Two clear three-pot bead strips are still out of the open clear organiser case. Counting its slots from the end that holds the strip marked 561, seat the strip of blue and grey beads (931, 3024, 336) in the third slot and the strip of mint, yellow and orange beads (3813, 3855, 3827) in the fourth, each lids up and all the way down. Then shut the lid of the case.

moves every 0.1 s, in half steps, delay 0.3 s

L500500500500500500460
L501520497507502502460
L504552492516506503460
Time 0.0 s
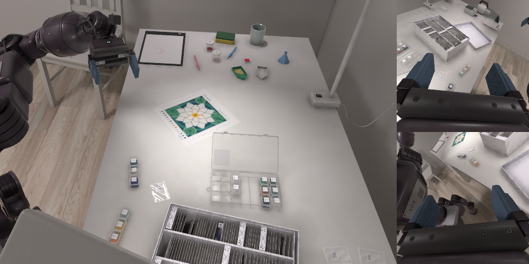C545 R396660278545532583574539445094e319711240 L454640438538528412409494459094e361664498

L505586485526512505500
L506608483533514507500
L506618483537516507467
L506620483538516509500
L507620485538516509500
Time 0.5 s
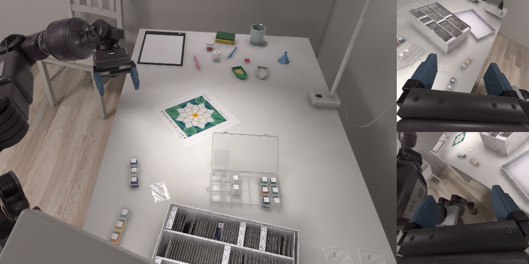C545 R396660278545532583574539445094e319711240 L455652435532539414407497464077e362664498

L507620485538516509500e538468509
L505620485539516507500
L507620485539516507500
L506616487534514506500
L505610492526510507500
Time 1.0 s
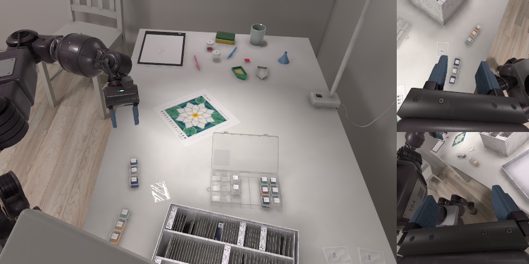C545 R396660278545532583574539445094e319711240 L457682431517567428403500477052e369660500

L500594496517506504500
L499574498
L500546500
L501520502502500499500
hold
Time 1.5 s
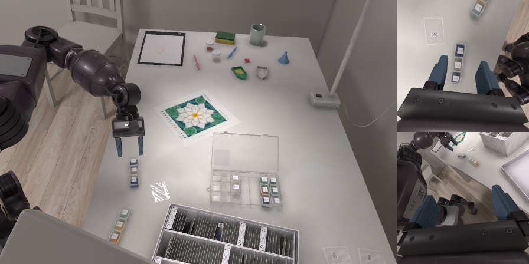C545 R396660278545532583574539445094e319711240 L458709428508582444401500486052e382657501

hold
hold
L504522494
L506544487
L506554487e523520500
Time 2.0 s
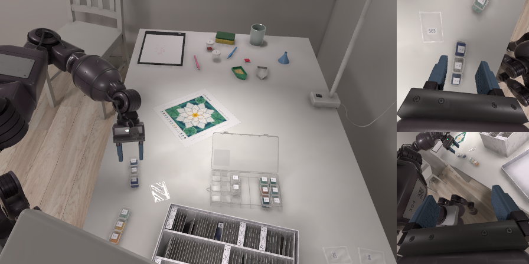C545 R396660278545532583574539445094e319711240 L458713428508583444401500486052e383659501

L504548492
L500538496
L501532497
L502518499
hold
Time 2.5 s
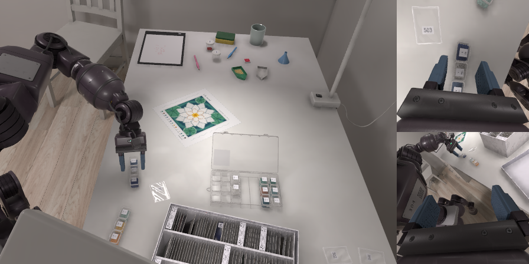C545 R396659278545532583574538445094e319710241 L459723426508582444401500486052e387663501

L499500503
hold
hold
L500500500500500500460
L500502500500500500460
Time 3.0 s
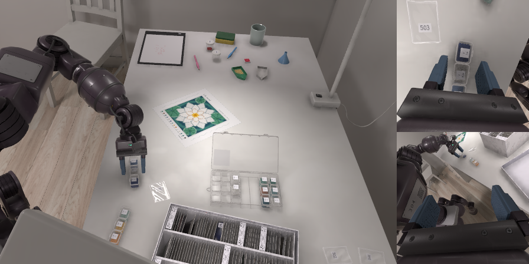C545 R396660278545532583574539445094e319711241 L460727426508583444401500486052e388665501

L500502500500500500460
hold
hold
L500500500500500500463
hold
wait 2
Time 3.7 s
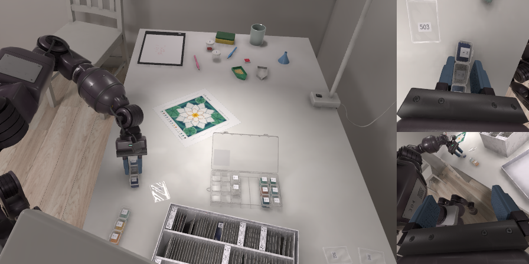C545 R396660278545532583574539445094e319711241 L460727426508583444401500486030e387665501

hold
hold
L522478496500502500500
L548454491
L575438485502504499500
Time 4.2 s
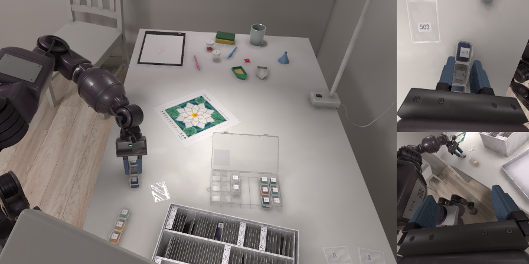C545 R396660278545532583574539445094e319711241 L460727426508583444401500486029e387665501

L592440483504506500500
L606450481504506500500
L613464481504506500500
L616480480504506499500
L618490479506508498500
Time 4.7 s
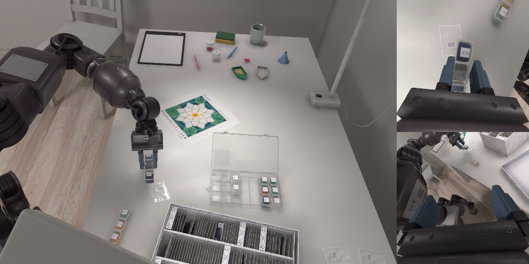C545 R396660278545532583574539445094e319711241 L475715423506584446401500489030e400662500

L619498481506508500500e610490450
L619500481506508500500e607486443
L619502481506506498500e601488439
L619506481506506498500e598488431
L618508484506506498500e595482424
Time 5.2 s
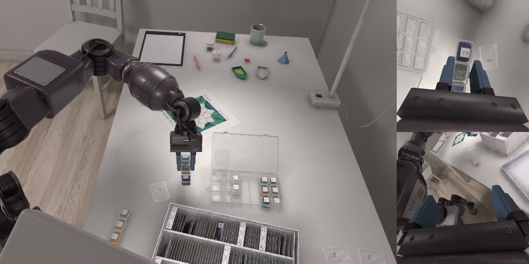C545 R396660278545532583574539445094e319711240 L504711418502586449400500496030e428661490

L614512485506506500500
L591510487
L564506493504502499500e554474439
L545508496502502499500e541474450
L545510494
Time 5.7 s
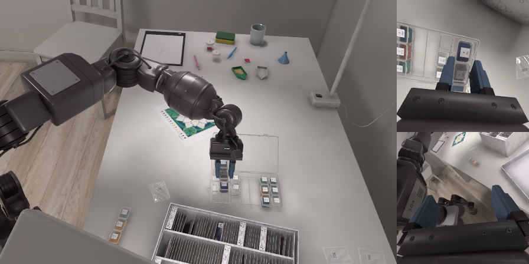C545 R396660278545532583574539445094e318710241 L533712413499588452400500502030e453657472

L545508494502502499500
L538504499
L530502500
L527506498502500499500
L527506498
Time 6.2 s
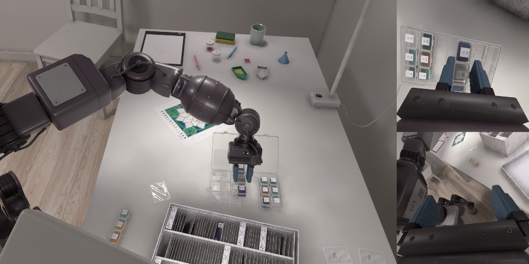C545 R396659278545532583574539445094e319711240 L545714411498588453400500504030e464651457

L526508496
L530508495e519558476
L536510493500502500500e521568464
L531510492e520554463
Le511526479
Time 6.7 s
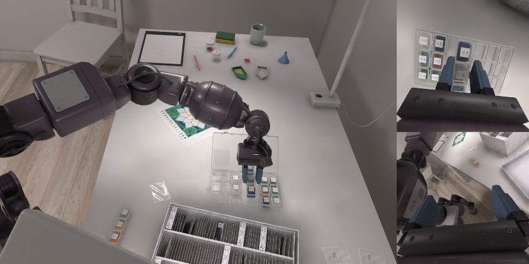C545 R396660278545532583574539445094e319711240 L551714410498589454400500504030e469656451

hold
hold
hold
L501504497
hold
